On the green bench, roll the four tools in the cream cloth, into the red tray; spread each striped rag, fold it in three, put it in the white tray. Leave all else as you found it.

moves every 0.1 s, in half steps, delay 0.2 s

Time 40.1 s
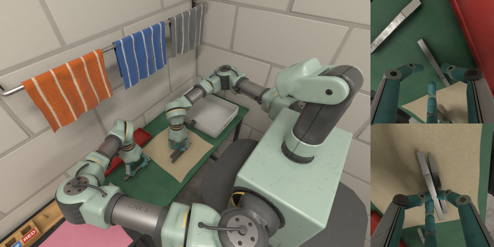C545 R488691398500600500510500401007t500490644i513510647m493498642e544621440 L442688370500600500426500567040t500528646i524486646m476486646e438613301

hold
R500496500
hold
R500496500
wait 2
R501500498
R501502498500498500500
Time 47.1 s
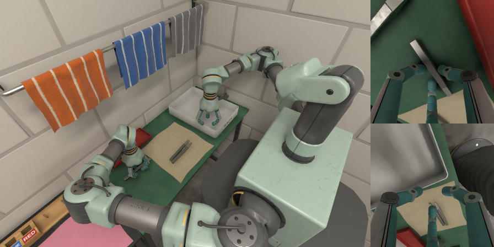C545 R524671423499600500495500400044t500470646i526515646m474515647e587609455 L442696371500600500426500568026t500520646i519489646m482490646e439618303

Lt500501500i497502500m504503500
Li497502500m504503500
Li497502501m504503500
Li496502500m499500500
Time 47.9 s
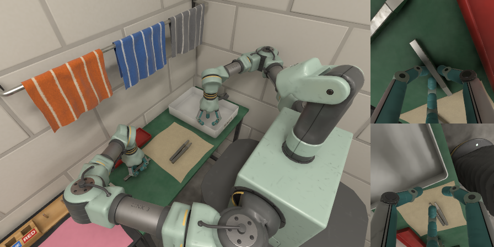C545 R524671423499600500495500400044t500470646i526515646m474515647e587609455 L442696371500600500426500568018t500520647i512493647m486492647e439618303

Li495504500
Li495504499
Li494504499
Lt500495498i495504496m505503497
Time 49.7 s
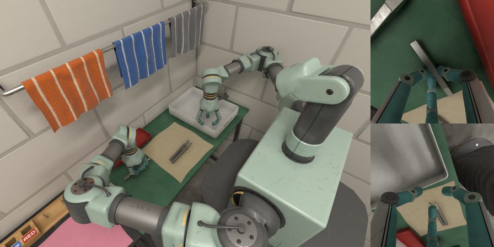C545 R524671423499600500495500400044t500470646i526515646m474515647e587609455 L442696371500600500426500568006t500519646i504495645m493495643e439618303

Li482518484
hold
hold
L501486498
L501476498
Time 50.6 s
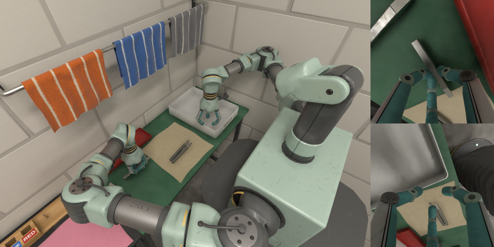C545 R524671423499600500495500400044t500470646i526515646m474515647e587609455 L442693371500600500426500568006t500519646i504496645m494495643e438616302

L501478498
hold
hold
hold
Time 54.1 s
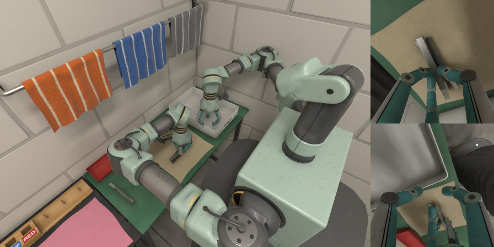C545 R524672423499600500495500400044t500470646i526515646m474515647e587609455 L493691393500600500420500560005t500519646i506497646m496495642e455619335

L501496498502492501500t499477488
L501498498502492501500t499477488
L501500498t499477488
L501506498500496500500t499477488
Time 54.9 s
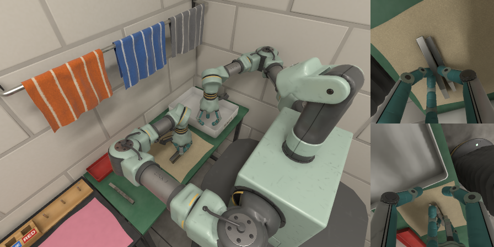C545 R524672423499600500495500400044t500470646i526515646m474515647e587609455 L493693394500600500416500554005t500520646i506497646m496496642e456621335

Lt499477488
Lt499477488
Lt499477487
Lt499477487
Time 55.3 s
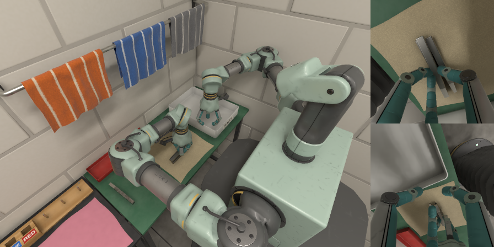C545 R524672423499600500495500400044t500470646i526515646m474515647e587609455 L493693394500600500416500554005t500519646i506497646m496496642e456621335

Lt499477487
Lt499481491i485512489m512509491
Lt500493497i495506496m505504497
Lt500501500i501500500m499500500
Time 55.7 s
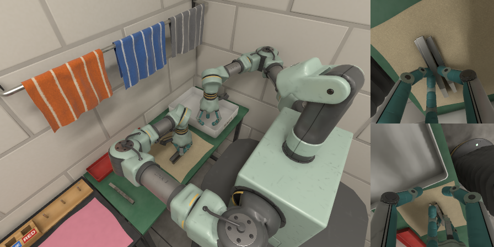C545 R524672423499600500495500400044t500470646i526515646m474515647e587609455 L493693394500600500416500554006t500519646i507497646m497495642e456621335

Lt500502500i502499500m498499500
Lt500503500i502499500m497499500
Lt500503500i503498500m496498500
Lt500509500i513492500m488495502
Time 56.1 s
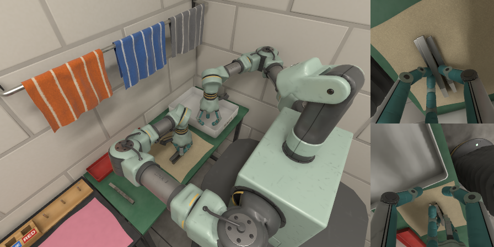C545 R524672423499600500495500400044t500470646i526515646m474515647e587609455 L493693394500600500416500554011t500523646i508496646m495494642e456621335

Lt500510500i517490500m485494503
Lt500510500i517489499m487495503
Lt500507500i507495500m492497502
Lt500500501i501499501m496498502
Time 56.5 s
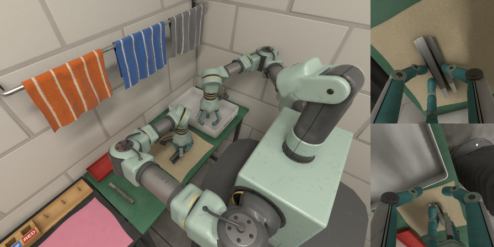C545 R524672423499600500495500400044t500470646i526515646m474515647e587609455 L493693394500600500416500554037t500532646i522488646m482489645e456621335

Lt500494500i498501501
Lt500491501
Lt500493500
hold
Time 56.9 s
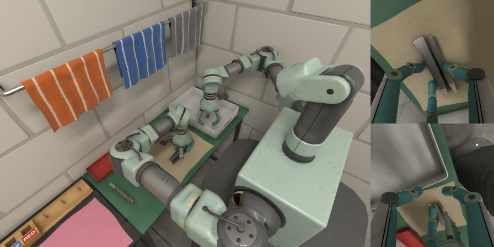C545 R524672423499600500495500400044t500470646i526515646m474515647e587609455 L493693394500600500416500554039t500529647i523486647m478487647e456621335

Lt500497499
hold
hold
Lt500498499
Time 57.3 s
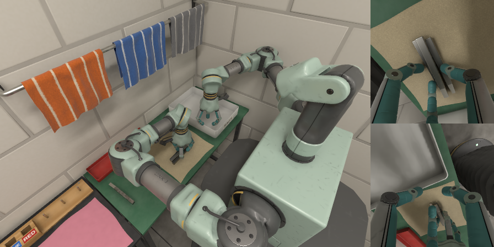C545 R524672423499600500495500400044t500470646i526515646m474515647e587609455 L493693394500600500416500554037t500527647i523487647m478487647e456621335

L501496498t500501500i502499500m497499500
L499484497t500502500
L499468497
L498452495t500502500
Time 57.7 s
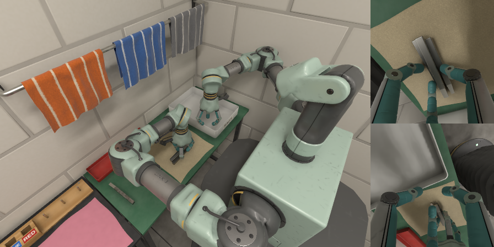C545 R524672423499600500495500400044t500470646i526515646m474515647e587609455 L493692394500600500416500554040t500527647i525486647m475486647e456621335

L496444494500502500500
L493454491500512500500
L488470488500524500500
L482486481500530500500
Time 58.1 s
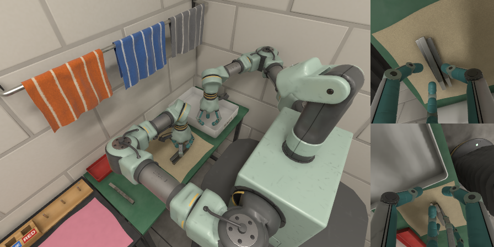C545 R524672423499600500495500400044t500470646i526515646m474515647e587609455 L492684393500600500418500557042t500529647i525485647m475486647e454615335

L477490477500534500500
L470492472501534498500
L466492468500534500500
L460494461500534500500
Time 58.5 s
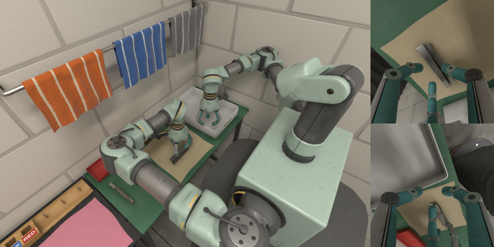C545 R524672423499600500495500400044t500470646i526515646m474515647e587609455 L488683390500600500429500570042t500529647i525485647m475486647e452612331

L457494458500534500500
L451494456500534500500
L450494455500534500500
L447496451500534500500
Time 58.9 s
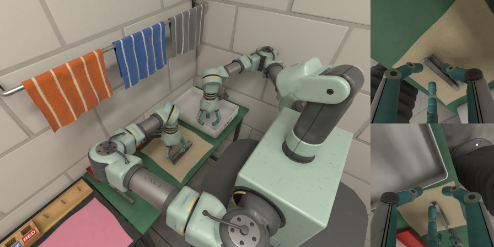C545 R524672423499600500495500400044t500470646i526515646m474515647e587609455 L480682383500600500447500585042t500529647i525485647m475486647e447610324

L445496451500534500500
L444496448500534500500
L444496448500534500500
L446496449500534500500
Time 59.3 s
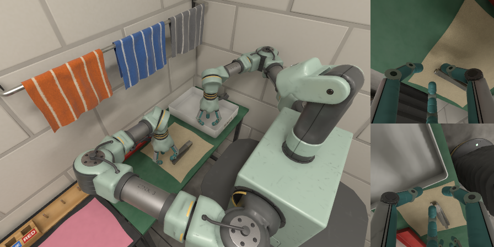C545 R524672423499600500495500400044t500470646i526515646m474515647e587609455 L471682376500600500463500593042t500529647i525485647m475486647e442607314

L447496451500534500500
L446496453500534500500
L448498454500534500500
L450498455500534500500
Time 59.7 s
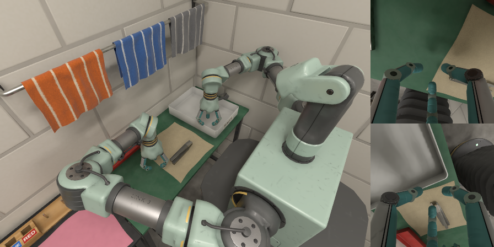C545 R524672423499600500495500400044t500470646i526515646m474515647e587609455 L462682368500600500483500598042t500529647i525485647m475486647e439605304

L453498456500534500500
L452498458500534500500
L451500457500534500500
L447502456500534500500
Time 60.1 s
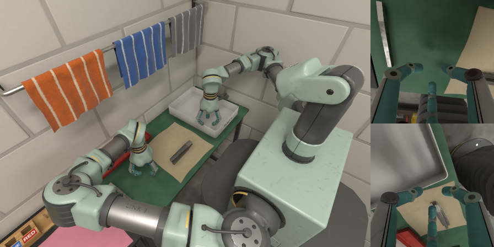C545 R524672423499600500495500400044t500470646i526515646m474515647e587609455 L452682360500600500506500600042t500529647i525485647m475486647e437603295

L446502458500534500500
L446504458500534500500
L446504458500534500500
L449506457500534500500
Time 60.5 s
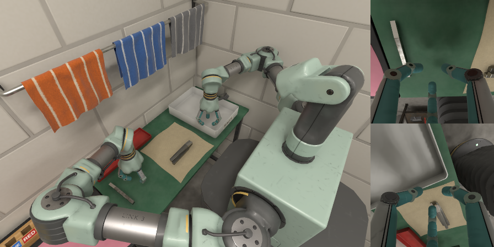C545 R524672423499600500495500400044t500470646i526515646m474515647e587609455 L444682354501600500523500597042t500529647i525485647m475486647e436603287

L452508460502534501500
L457510462502534501500
L462512467500532500500
L470514472500530500500
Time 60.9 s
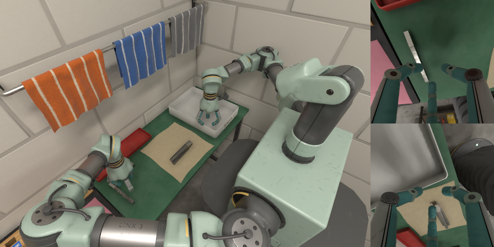C545 R524672423499600500495500400044t500470646i526515646m474515647e587609455 L435684347501600500543499591042t500529647i525485647m475486647e436603280

L479516478500526500500
L488522482500518500500
L494528489499510502500
L499522493
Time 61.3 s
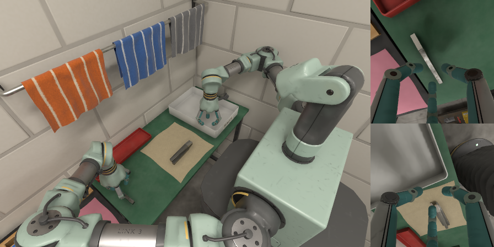C545 R524672423499600500495500400044t500470646i526515646m474515647e587609455 L430687343501600500556499583042t500529647i525485647m475486647e436604277

L499512497
hold
hold
hold
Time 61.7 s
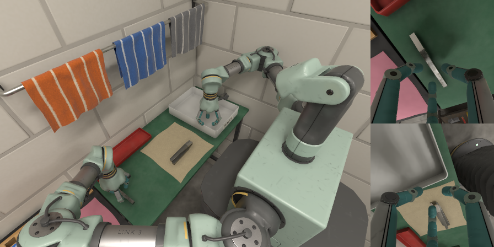C545 R524672423499600500495500400044t500470646i526515646m474515647e587609455 L430690342500600500558500582042t500529647i525485647m475486647e435606277

hold
hold
L503498499
L504498500
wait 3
L501504498
L502508496
L502514496
